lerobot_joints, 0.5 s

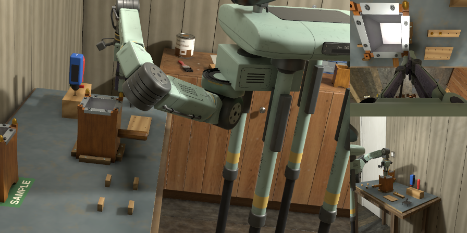R joints -41 109 56 123 54 105 -78, 508 -147 225, 0 0 -100, -26 -97 0, 0. Torso joints 617. Base. Camera 743 1423 816, -24 -89 -39, -97 21 10
{"j1.pos": -40.9, "j2.pos": 109.5, "j3.pos": 55.8, "j4.pos": 122.7, "j5.pos": 54.1, "j6.pos": 105.5, "j7.pos": -77.9, "grip.pos": 0, "t1.pos": 617.5, "forward.pos": 0.0, "left.pos": 0.0, "turn_left.pos": 0.0}

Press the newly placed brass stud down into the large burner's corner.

{"j1.pos": -35.8, "j2.pos": 112.3, "j3.pos": 57.8, "j4.pos": 118.8, "j5.pos": 54.0, "j6.pos": 104.5, "j7.pos": -79.2, "grip.pos": 0, "t1.pos": 617.6, "forward.pos": 0.1, "left.pos": 0.0, "turn_left.pos": 0.0}
